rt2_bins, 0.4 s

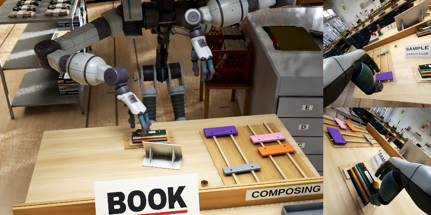R 695 -237 80, 5 1 -100, 88 48 5, 66, tips 21 14 153, 34 101 155, 9 98 155. L 601 63 269, 0 -1 -100, -94 -34 0, 38, tips 21 -29 153, 30 -87 155, 6 -87 155. Base. Camera 2137 -360 1022, -85 14 -50, 17 99 -2

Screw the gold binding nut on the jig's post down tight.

0 128 128 128 128 128 129 166 128 136 128 128 122 128 128 122 128 128 128 128 128 128 128 172 128 128 128 128 128 128 128 128 128 128 128 128
